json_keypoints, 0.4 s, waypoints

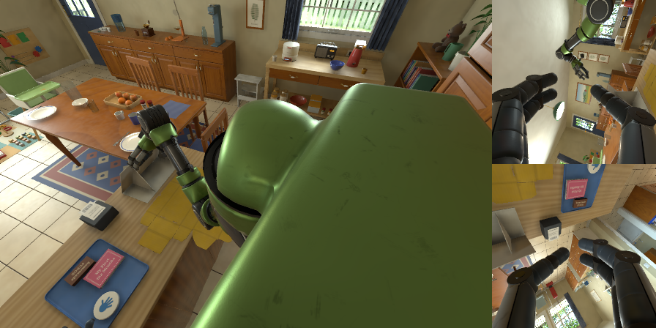R 605 -398 1271, 46 53 -71, -18 84 51, 12, tips 0 -15 145, 12 14 147, -12 14 147. L 444 57 1208, 0 -95 33, 0 -33 -95, 43, tips 0 31 145, 12 -30 147, -12 -30 147. Base. Head -72 49. Camera 59 -77 1819, 21 -63 -75, -95 -32 0
{"right": {"points": [550.1, -461.6, 1356.4, 608.3, -411.4, 1262.9, 602.4, -384.6, 1279.0], "thumb": [0.0, -14.8, 145.4], "index": [11.5, 14.2, 146.6], "middle": [-11.5, 14.2, 146.6]}, "left": {"points": [444.0, 170.5, 1168.6, 443.5, 46.7, 1177.9, 443.6, 67.5, 1237.8], "thumb": [0.0, 30.8, 145.4], "index": [11.5, -29.7, 146.6], "middle": [-11.5, -29.7, 146.6]}, "base": [0.0, 0.0, 0.000], "head": [-1.250, 0.850]}

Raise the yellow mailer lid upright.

{"right": {"points": [550.2, -461.0, 1356.8, 608.1, -411.3, 1262.9, 602.6, -384.5, 1279.1], "thumb": [0.0, -15.3, 145.7], "index": [11.5, 14.2, 146.3], "middle": [-11.5, 14.2, 146.3]}, "left": {"points": [443.9, 171.0, 1168.7, 443.3, 47.2, 1177.9, 443.8, 67.9, 1237.7], "thumb": [0.0, 31.0, 145.4], "index": [11.5, -29.6, 146.8], "middle": [-11.5, -29.6, 146.8]}, "base": [0.0, -108.4, 0.000]}
